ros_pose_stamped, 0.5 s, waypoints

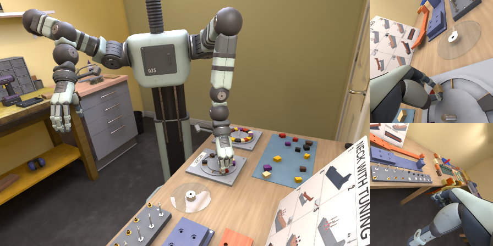R 519 -233 272, 0 0 -100, 100 0 0, 81, tips 13 -10 103, 18 89 104, 3 90 105, -11 90 102. L 486 210 25, 1 -1 -100, -100 -6 -1, 5, tips 13 -28 104, 14 -54 105, 6 -38 52, -8 -36 46. Base. Camera 1124 117 526, -90 -3 -43, 1 100 -9
right_pose: {position: {x: 0.5186, y: -0.2332, z: 0.2718}, orientation: {x: 0.708, y: 0.707, z: 0.001, w: 0.001}}
right_gripper: {position: 0.0806}
right_thumb: {thumb_x: 0.0125, thumb_y: -0.0103, thumb_z: 0.1033}
right_index: {index_x: 0.0177, index_y: 0.0890, index_z: 0.1043}
right_middle: {middle_x: 0.0033, middle_y: 0.0896, middle_z: 0.1053}
right_ring: {ring_x: -0.0105, ring_y: 0.0899, ring_z: 0.1022}
left_pose: {position: {x: 0.4861, y: 0.2096, z: 0.0253}, orientation: {x: 0.730, y: -0.684, z: 0.006, w: 0.001}}
left_gripper: {position: 0.0053}
left_thumb: {thumb_x: 0.0130, thumb_y: -0.0277, thumb_z: 0.1041}
left_index: {index_x: 0.0139, index_y: -0.0536, index_z: 0.1052}
left_middle: {middle_x: 0.0056, middle_y: -0.0376, middle_z: 0.0524}
left_ring: {ring_x: -0.0082, ring_y: -0.0359, ring_z: 0.0464}
base: {forward: 0.0000, left: 0.0000, turn_left: 0.000}

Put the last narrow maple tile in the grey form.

right_pose: {position: {x: 0.5184, y: -0.2332, z: 0.2719}, orientation: {x: 0.708, y: 0.707, z: 0.000, w: 0.002}}
left_pose: {position: {x: 0.4860, y: 0.2096, z: 0.0254}, orientation: {x: 0.729, y: -0.684, z: 0.006, w: 0.001}}
left_gripper: {position: 0.0081}
left_thumb: {thumb_x: 0.0130, thumb_y: -0.0254, thumb_z: 0.1044}
left_index: {index_x: 0.0142, index_y: -0.0556, index_z: 0.1053}
left_ring: {ring_x: -0.0082, ring_y: -0.0359, ring_z: 0.0463}
